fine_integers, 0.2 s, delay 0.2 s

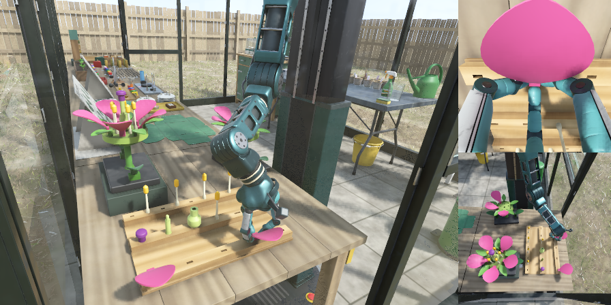R 322 239 44, 0 0 -100, 81 -59 0, 12, tips 0 -16 151, 14 8 151, -9 5 149. Base. Camera 697 649 509, -53 -74 -41, -83 56 4
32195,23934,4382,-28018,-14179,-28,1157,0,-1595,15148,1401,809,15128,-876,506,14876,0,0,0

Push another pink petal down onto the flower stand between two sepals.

32192,23965,5066,-28019,-14179,-25,0,0,-393,14620,-64,-29,14405,-51,3,14500,-8,0,-2
